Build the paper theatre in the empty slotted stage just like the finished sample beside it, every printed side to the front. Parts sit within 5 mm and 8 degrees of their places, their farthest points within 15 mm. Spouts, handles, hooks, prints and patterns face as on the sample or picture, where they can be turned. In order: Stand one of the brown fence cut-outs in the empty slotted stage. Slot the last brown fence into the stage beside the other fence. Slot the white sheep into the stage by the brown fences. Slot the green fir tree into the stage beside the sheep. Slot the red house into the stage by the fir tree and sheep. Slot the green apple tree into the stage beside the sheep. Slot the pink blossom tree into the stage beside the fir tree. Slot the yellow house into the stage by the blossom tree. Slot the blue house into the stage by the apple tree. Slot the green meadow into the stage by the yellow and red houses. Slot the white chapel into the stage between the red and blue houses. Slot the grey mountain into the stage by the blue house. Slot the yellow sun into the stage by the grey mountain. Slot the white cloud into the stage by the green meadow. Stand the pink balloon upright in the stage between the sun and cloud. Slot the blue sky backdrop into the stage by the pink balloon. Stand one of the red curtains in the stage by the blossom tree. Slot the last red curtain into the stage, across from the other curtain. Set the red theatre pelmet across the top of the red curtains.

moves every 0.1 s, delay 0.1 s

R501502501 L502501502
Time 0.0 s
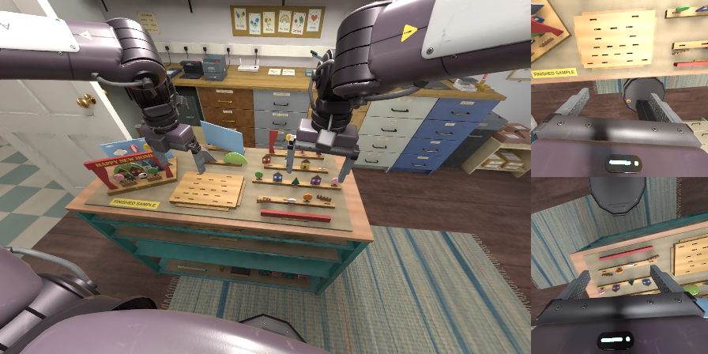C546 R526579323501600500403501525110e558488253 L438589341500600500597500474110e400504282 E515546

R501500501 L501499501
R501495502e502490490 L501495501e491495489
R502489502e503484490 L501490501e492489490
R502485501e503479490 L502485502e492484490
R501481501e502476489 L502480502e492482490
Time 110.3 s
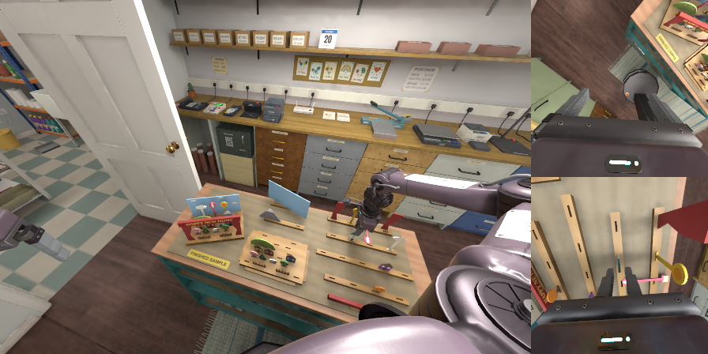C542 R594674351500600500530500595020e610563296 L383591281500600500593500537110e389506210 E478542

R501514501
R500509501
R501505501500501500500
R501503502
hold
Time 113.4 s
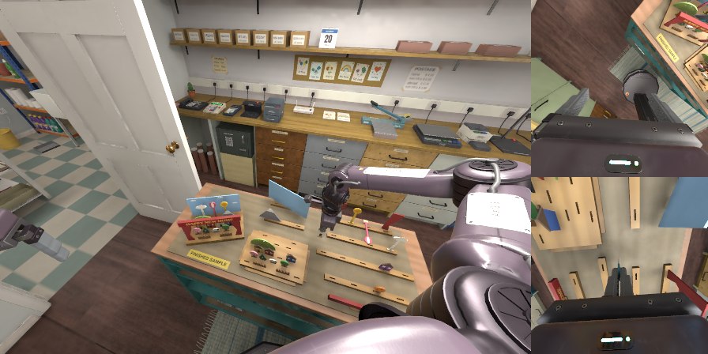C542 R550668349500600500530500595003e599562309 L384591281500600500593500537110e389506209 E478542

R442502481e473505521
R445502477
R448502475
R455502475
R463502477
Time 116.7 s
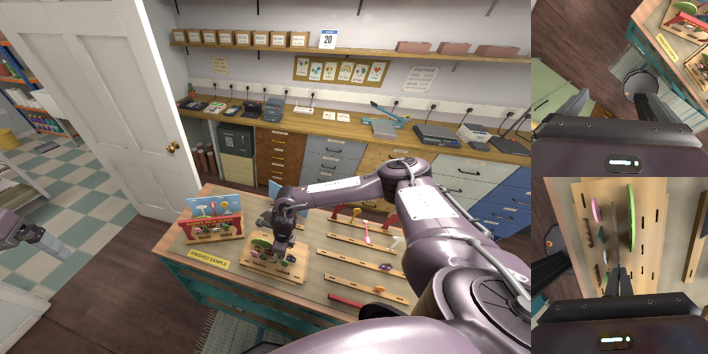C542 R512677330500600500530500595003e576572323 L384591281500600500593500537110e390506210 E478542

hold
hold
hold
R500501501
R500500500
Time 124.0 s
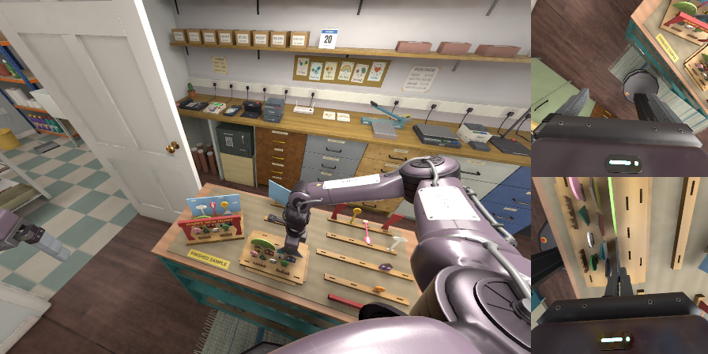C542 R522675333500600501530499595002e585569319 L384591281500600500593500537110e390506210 E478542

hold
R500506501
hold
hold
hold
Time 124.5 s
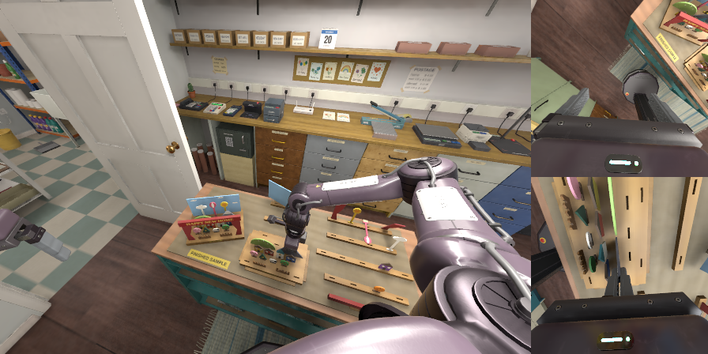C542 R522676334500600502530498595002e585570319 L384591281500600500593500537110e389506210 E478542

hold
hold
hold
hold
hold
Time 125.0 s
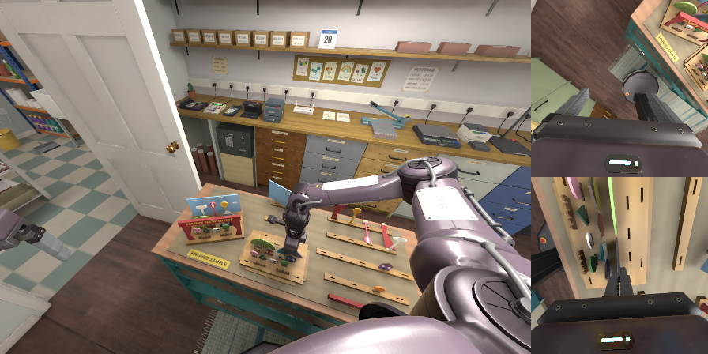C542 R522676334500600502530498595002e585569319 L384591281500600500593500537110e389506210 E478542

hold
hold
R501506502500500500511
hold
hold
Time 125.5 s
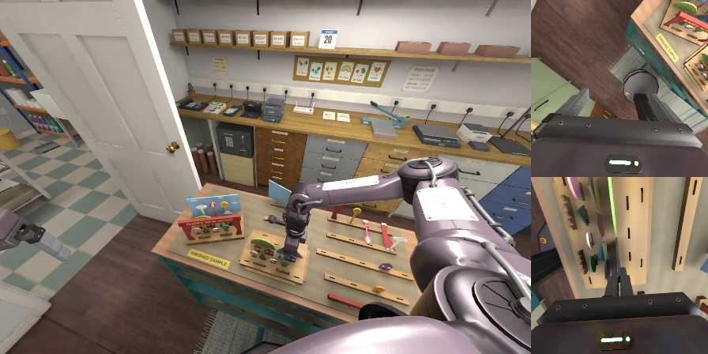C542 R522676334500600502530498595002e585569319 L384591281500600500593500537110e390506210 E478542

hold
hold
hold
hold
R500500501
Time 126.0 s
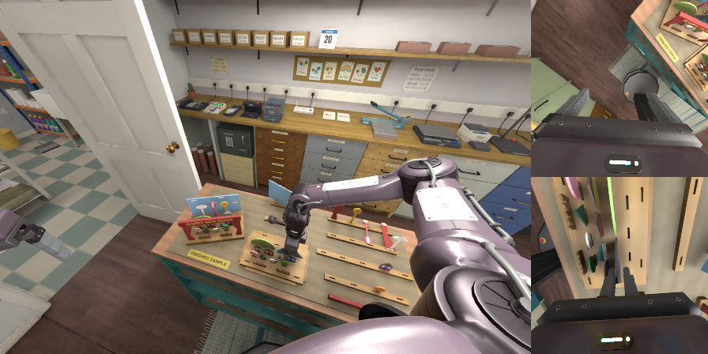C542 R522677333500600502530498595013e585570319 L384591281500600500593500537110e390506210 E478542

R500493501
R502481502
R505470503499500500507
R513466507
R522468512
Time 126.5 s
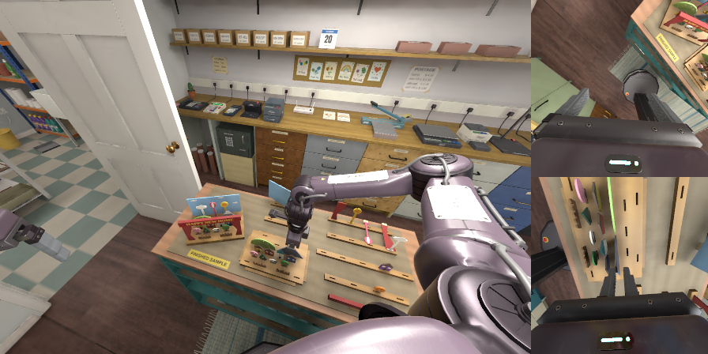C542 R525664335500600502530499595013e590564316 L384591281500600500593500537110e390506210 E478542

R534479519
R544492524
R551500527
R554502530
R555502530e516494484
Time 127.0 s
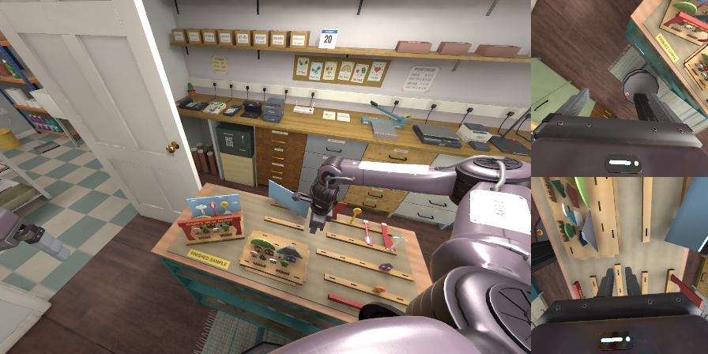C542 R549658347500600501530499595020e603561306 L384591281500600500593500537110e389506210 E478542

R555502529499500500500e513494485
R554502529e509497490
R555503529e507497491
R555503529
R554502529
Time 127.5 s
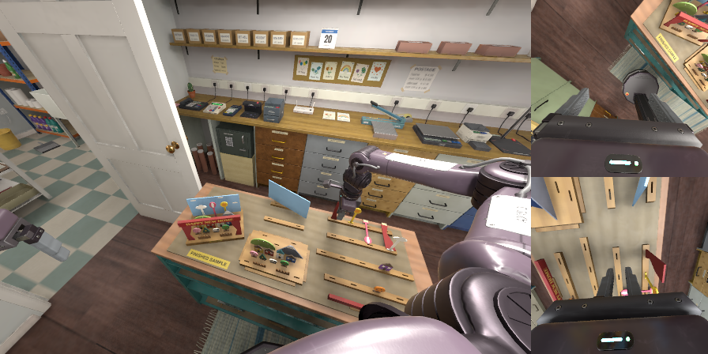C542 R580657363499600501530500596020e606559302 L384591281500600500593500537110e389506209 E478542

R549503526
R542503523
R531504518
R519505512500500500500
R510507507
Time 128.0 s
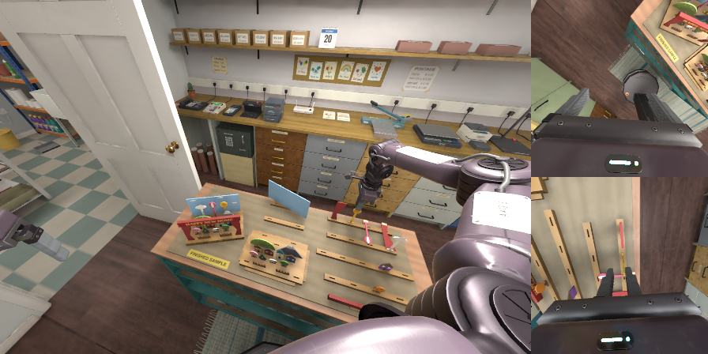C542 R599658373499600500529500596020e601561307 L383591281500600500593500537110e389506209 E478542

R505508503
R502506502
R501504503
hold
hold
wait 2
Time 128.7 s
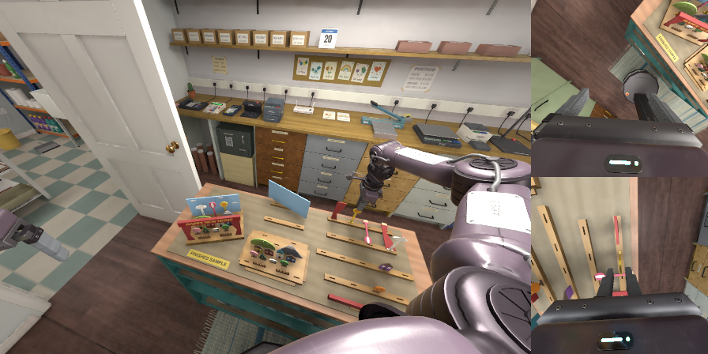C542 R600660373499600501529500596020e601561307 L383591281500600500593500537110e389506209 E478542

hold
R502503503
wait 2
R502506503499500500500
R503510503
R502515503
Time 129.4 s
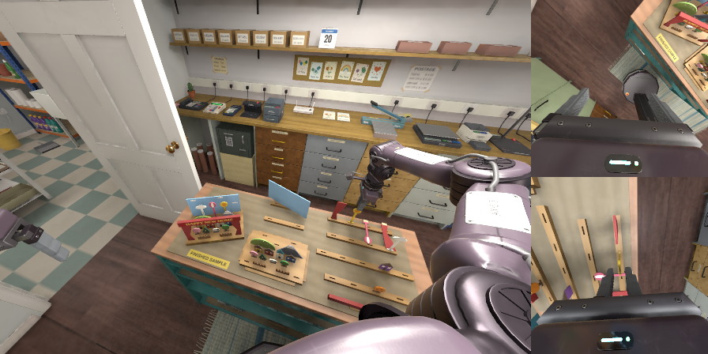C542 R601661373499600500529500596020e599562309 L383591281500600500593500537110e389506209 E478542

R502518503
R502516503
R502513502
R501509502
R501505502
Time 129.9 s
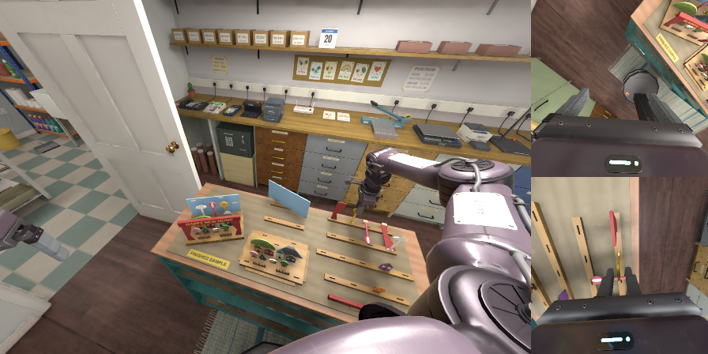C542 R601667373499600500529500596020e597565310 L384591281500600500593500537110e389506209 E478542

hold
R501503503500500499480
hold
hold
hold
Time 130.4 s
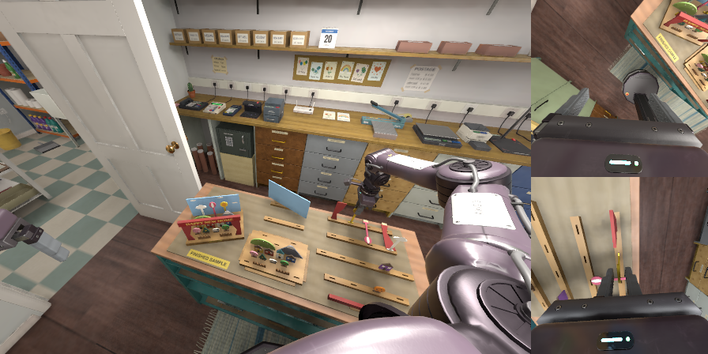C542 R601668373500600500529500596008e597565310 L384591281500600500593500537110e389506209 E478542

hold
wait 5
R502503503
hold
hold
R502498503
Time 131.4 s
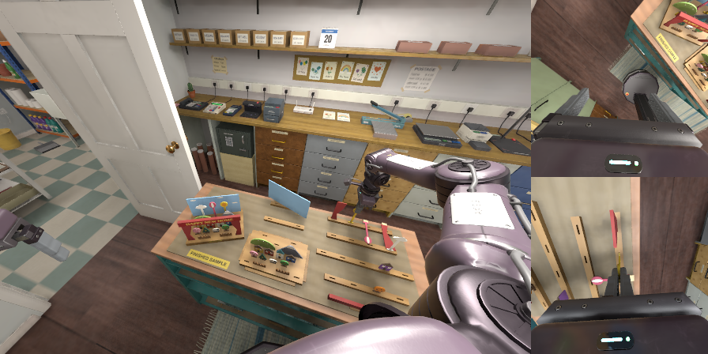C542 R601668373500600500529500596002e597565310 L384591281500600500593500537110e389506209 E478542

R501492503500500500500
R499484503
R496479501
R489485496
R478494492
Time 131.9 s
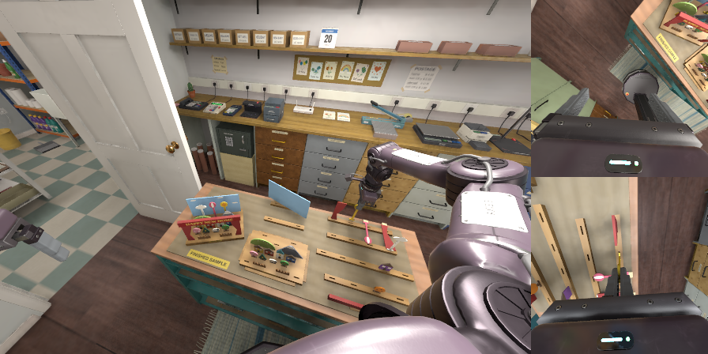C542 R599659373500600500529500596002e601561307 L383591281500600500593500537110e389506209 E478542

R465500488
R455502484
R449503481
R447503480e503495497
R445502479
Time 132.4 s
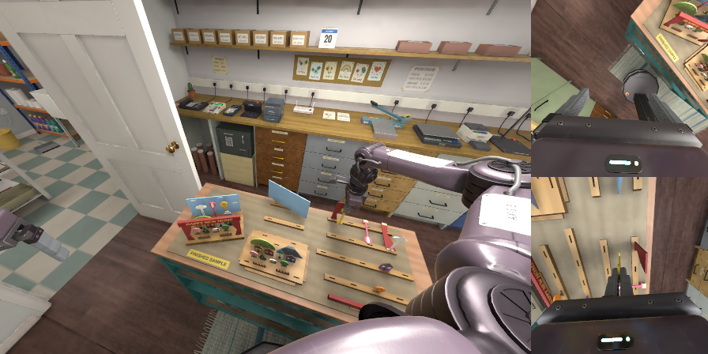C542 R576658363501600500529500596002e604560304 L383591281500600500593500537110e389506209 E478542

R444502479500500501500
R445503478
R445502479
R445502479
R446502479e478498519
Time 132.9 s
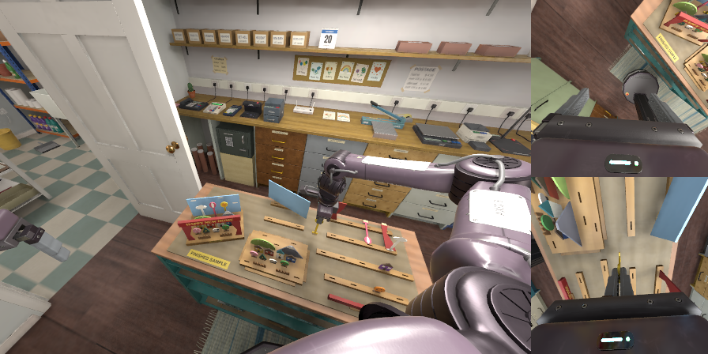C542 R545658351500600501530499596002e597562311 L384591281500600500593500537110e389506210 E478542

R452502481
R459502485
R471504489
R482506494
R492507498
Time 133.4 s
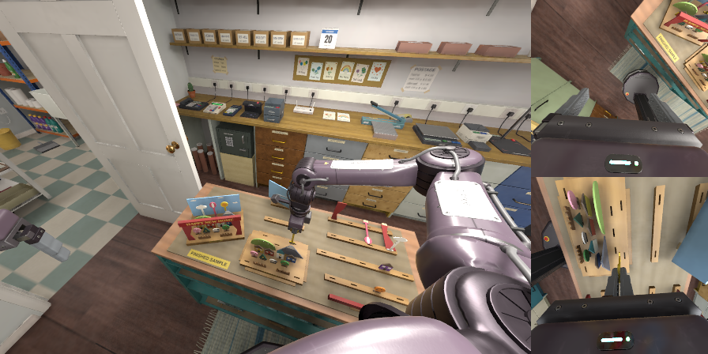C542 R523659341500600500530500596002e587563318 L384591281500600500593500537110e390506209 E478542

R498507501
hold
R501503501
hold
hold
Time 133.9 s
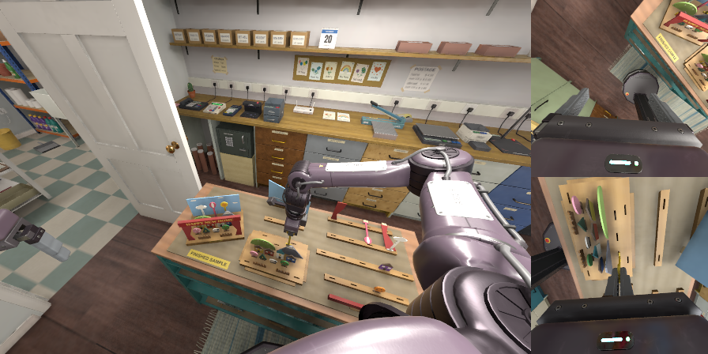C542 R522660341500600500529500596002e586563319 L384591281500600500593500537110e390506209 E478542

hold
hold
R500502501
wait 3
R501504501
R501507500499500501500
R501508501
R501507502
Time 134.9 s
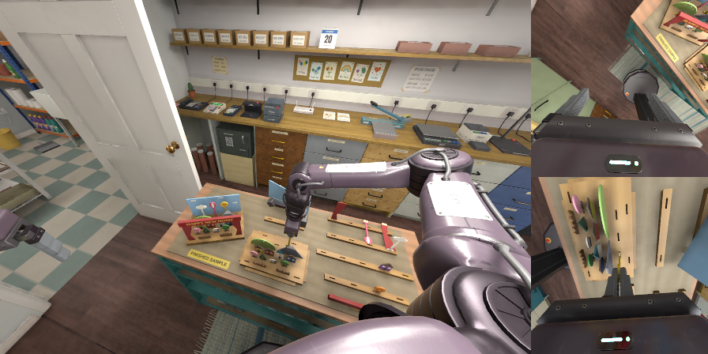C542 R522662340499600499530501596002e586564319 L384591281500600500593500537110e390506209 E478542

R500507502
R500508502
R501508501
R500508501
R500510502
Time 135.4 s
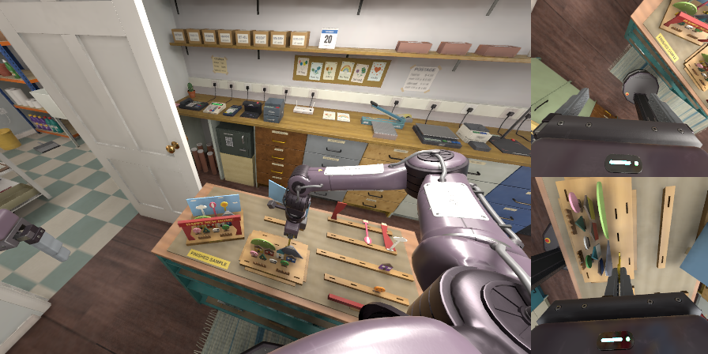C542 R522665340499600500529500596002e585565319 L384591281500600500593500537110e390506210 E478542

R500512502
hold
R500506502500500500500
hold
hold
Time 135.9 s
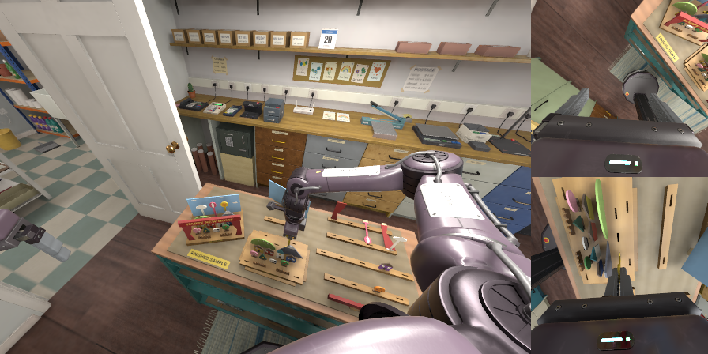C542 R522667341500600499529500596002e584566320 L384591281500600500593500537110e390506210 E478542

R501506502500500501511
hold
hold
hold
R500501501
R500497500
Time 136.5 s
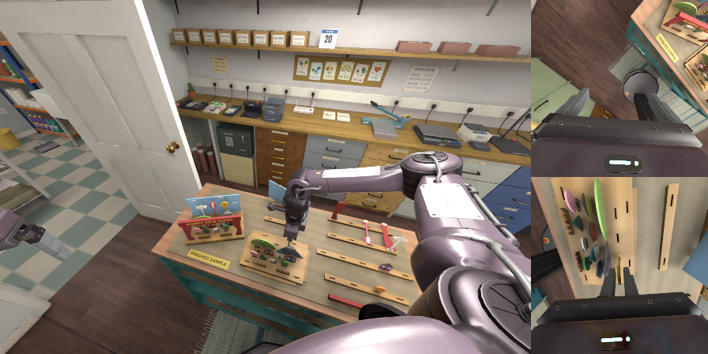C542 R522668340499600499529501596013e585566319 L384591281500600500593500537110e390506209 E478542

R501491501
R503483502500502500500
R506478502500506500500
R514483502499514500500
R524492501499523500507
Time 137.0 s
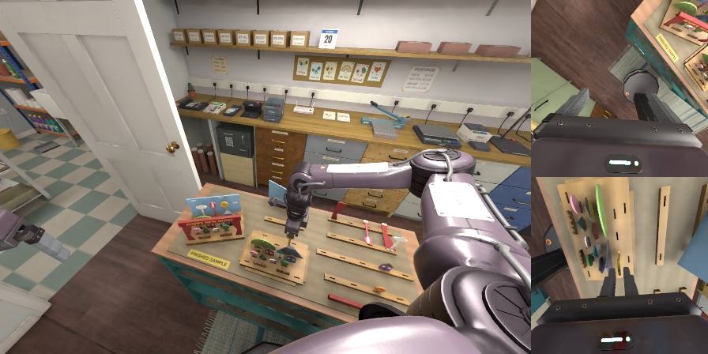C542 R524659340499600500536500593013e590563317 L384591281500600500593500537110e390506209 E478542

R537498501500534500500
R549502501500541500500
R555503501499544500500
R558503500499545500500
R558502501500546499500
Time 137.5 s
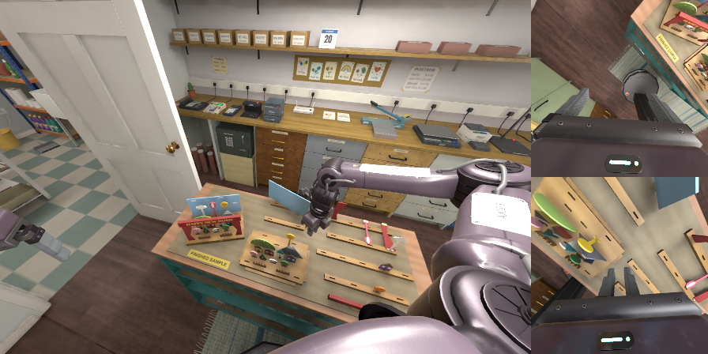C542 R548658340499600500589501546020e607562301 L384591281500600500593500537110e389506209 E478542

R558502501500546499500
R558502501500545500500
R559502501499545500500
R559502501499546500500
R559503501500546500500
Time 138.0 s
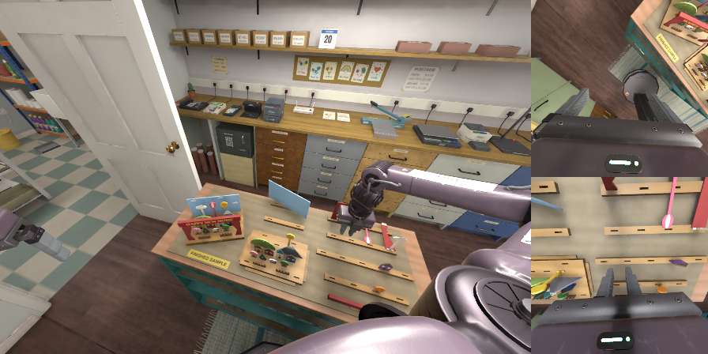C542 R580657340499600500591500460020e617558284 L384591281500600500593500537110e389506210 E478542

R559503501500545499500e510498473 Le498503492
R559502501499545500500e508500476
R558502501500545500500e506499480
R557503500499545499500e504499485
R550503501499542500500
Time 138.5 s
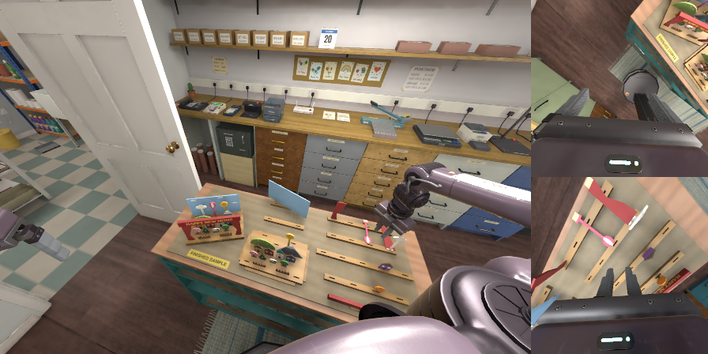C542 R613657339499600500527500404020e620558276 L383591281500600500593500537110e389506210 E478542

R542503502500538500500
R529505502500528500500
R518508502500518500500
R509509502500509499500
R503508501500503499500
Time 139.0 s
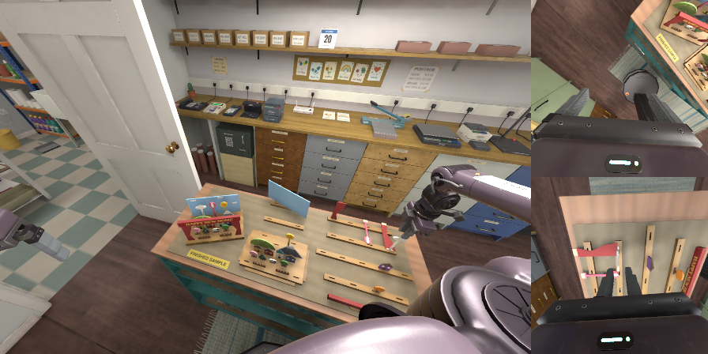C542 R630659339499600500472500404020e619558277 L383591281500600500593500537110e389506210 E478542

R501506502
hold
hold
R503506502499500500500
R504511502
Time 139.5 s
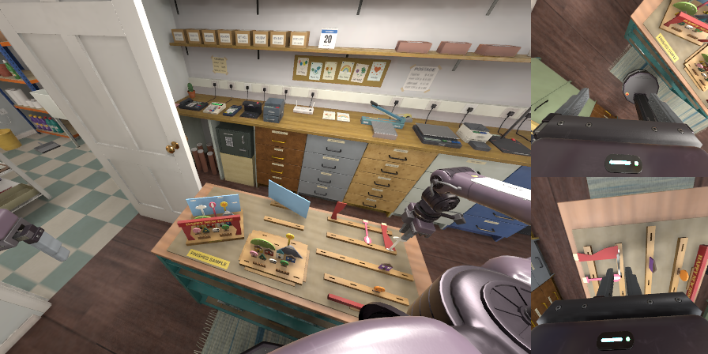C542 R630661339500600500471500404020e619558278 L383591281500600500593500537110e389506210 E478542

R503516502
R502519502
R501518502
R501514502
R501510501
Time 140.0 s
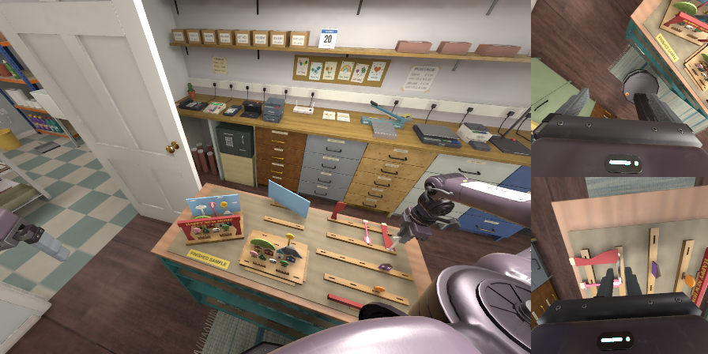C542 R631668339500600500471500404020e618559282 L383591281500600500593500537110e389506210 E478542

hold
R501503502
R501503502500500501480
hold
hold
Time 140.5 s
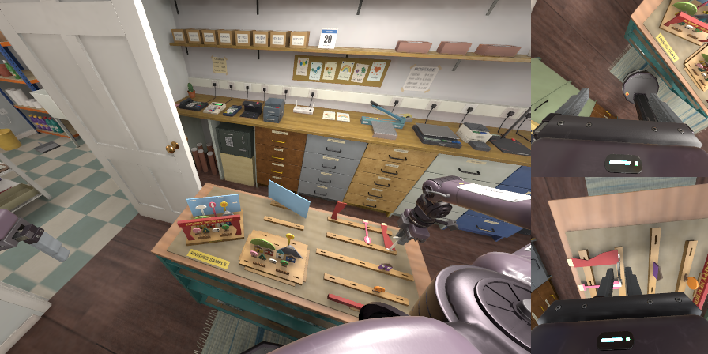C542 R631669339499600500471500404020e617559282 L383591281500600500593500537110e389506210 E478542

hold
hold
hold
hold
hold
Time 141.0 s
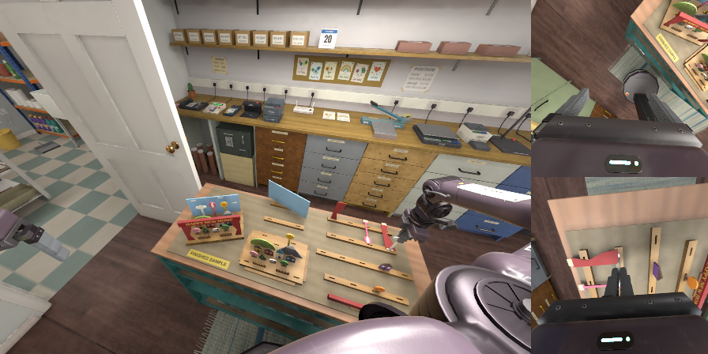C542 R631669339499600500471500404003e617559282 L383591281500600500593500537110e389506210 E478542

R501498502
R501492502
R500484502
R498478502
R491483502
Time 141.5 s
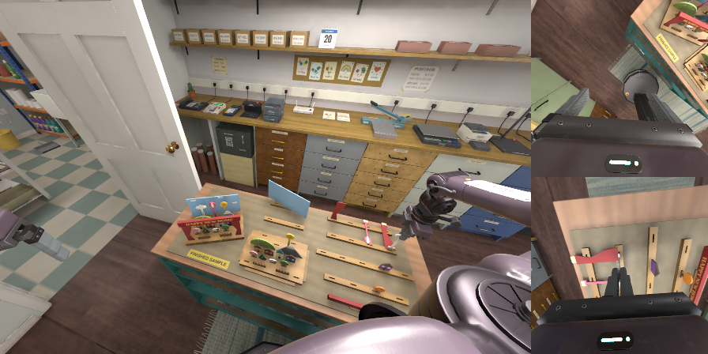C542 R630662339499600500471500404003e619558278 L383591281500600500593500537110e389506210 E478542

R480492503
R467499504
R456502505e502501494
R448503505e501503498
R443502506
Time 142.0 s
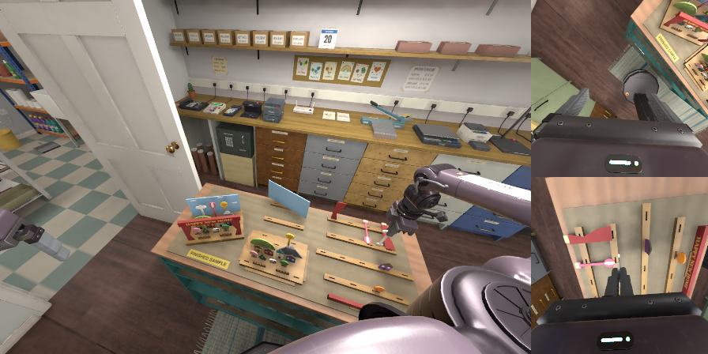C542 R610659341500600500471500404003e619559278 L383591281500600500593500537110e389506210 E478542

R442502506
R442502506
R441503506
R441503506
R441502506
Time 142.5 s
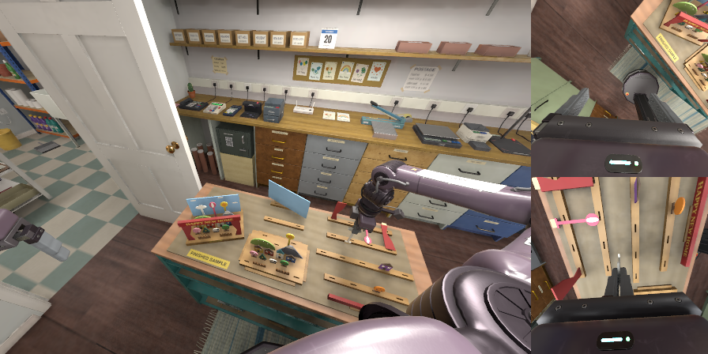C542 R577659343499600500471500404003e614560290 L383591281500600500593500537110e389506210 E478542

R442502505
R442502505e478498533
R441502506e472498535
R441501506
R441502505500500500500
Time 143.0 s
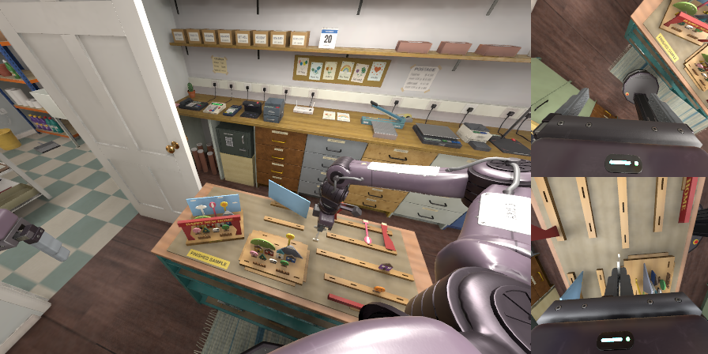C542 R544659345499600500471500404003e600560308 L384591281500600500593500537110e389506210 E478542

R442502506
R442502506
R442502505
R444502505
R450502505e453501518
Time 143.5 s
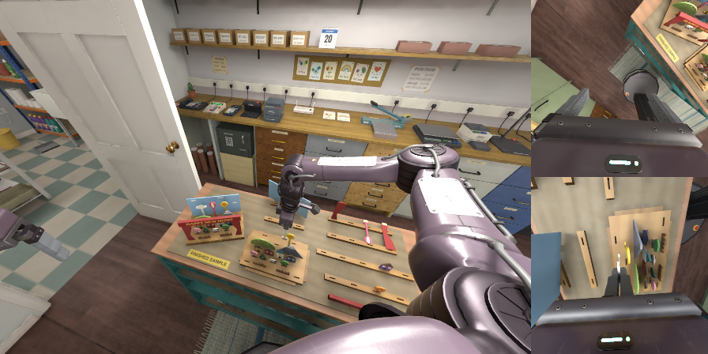C542 R511659347500600500471500404003e576564323 L384591281500600500593500537110e390506209 E478542

R459502504e459499513
R471504504
R484507503
R493508502
R498507502
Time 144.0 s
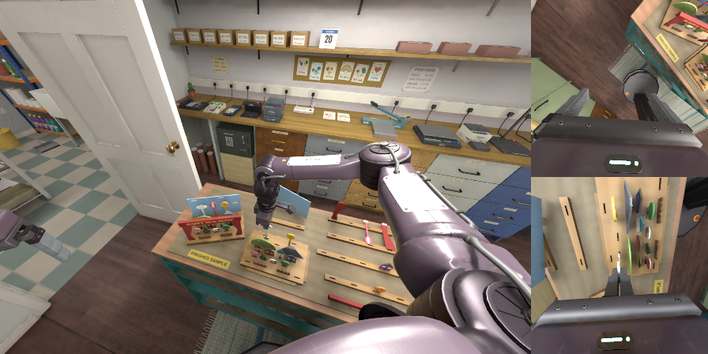C542 R497661348499600500471500404003e563566327 L384591281500600500593500537110e390506209 E478542

R500505502
hold
hold
R501502501
hold
R501505501
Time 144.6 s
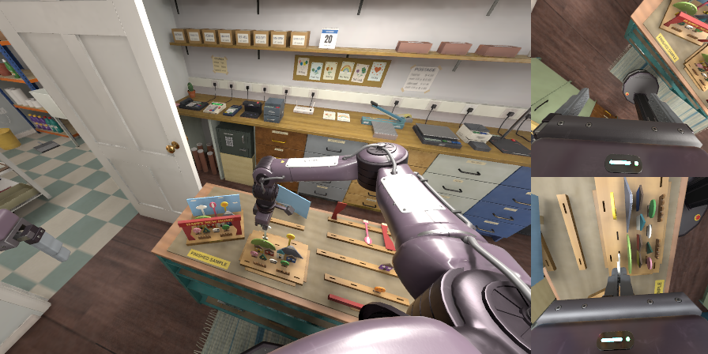C542 R497662348499600500471500404003e563566327 L384591281500600500593500537110e390506209 E478542

R501508501499500500500
R501508501
R500507502
R500507502
R500508501
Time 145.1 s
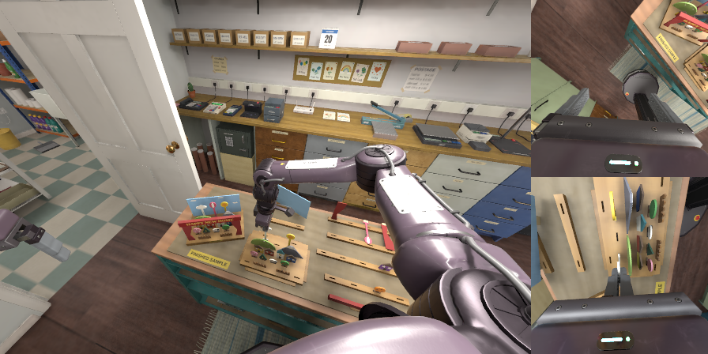C542 R497665348499600499471499404003e562568327 L384591281500600500593500537110e390506209 E478542

R501508501
R501508501
R501510501
R501511501
R501509501
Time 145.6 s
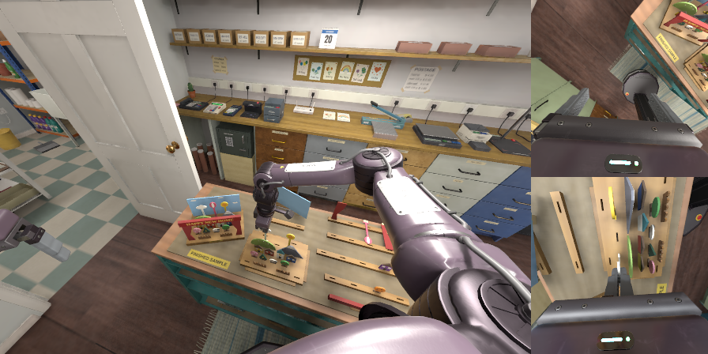C542 R497668348499600500471500404003e561569327 L384591281500600500593500537110e390506209 E478542

hold
hold
hold
R501506502499500500510
hold
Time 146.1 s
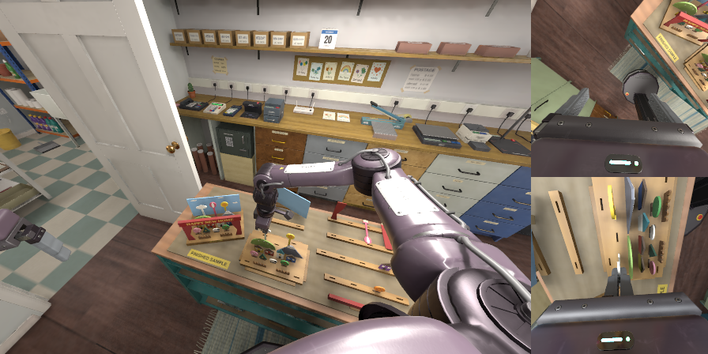C542 R497668348499600500471499404003e561569327 L384591281500600500593500537110e390506210 E478542

hold
R501506501
hold
hold
R500498501
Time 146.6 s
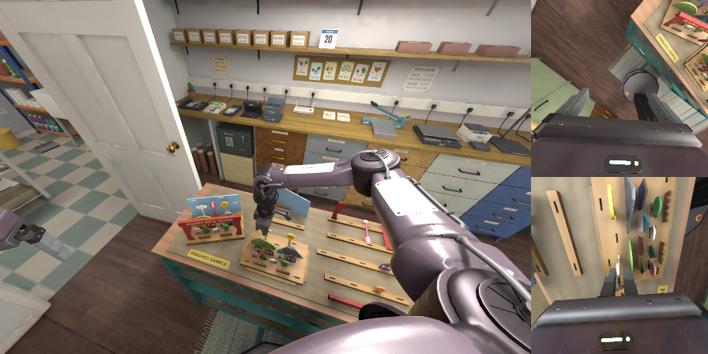C542 R497670348499600499471499404013e561570327 L384591281500600500593500537110e390506209 E478542

R500494501
R501486502
R503477502500499500500
R511478503500495500500
R521488504500490500500e515487498
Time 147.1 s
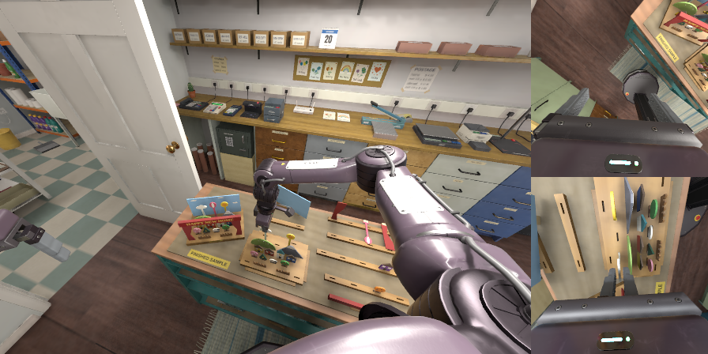C542 R498661348499600500472499404013e565566327 L384591281500600500593500537110e390506209 E478542

R533496504499486500507e523487495
R546500506499482500500
R555502507500479500500
R559502508500478500500
R561502508499478500500
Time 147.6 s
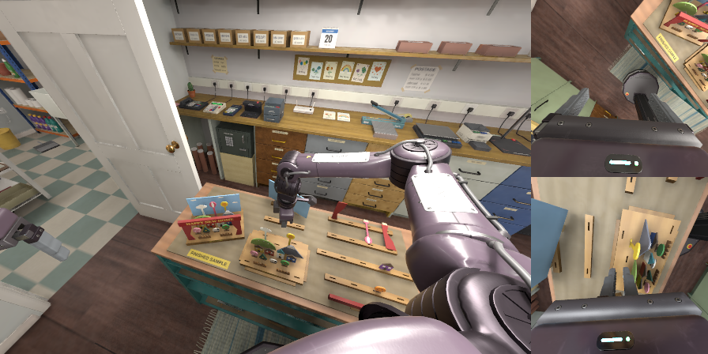C542 R521658350499600500505500400015e585560320 L384591281500600500593500537110e390506209 E478542

R560502507499478500500e534491479
R561503507500478499500
R560502509500478500500
R561503508500478500500
R561502508500478499500
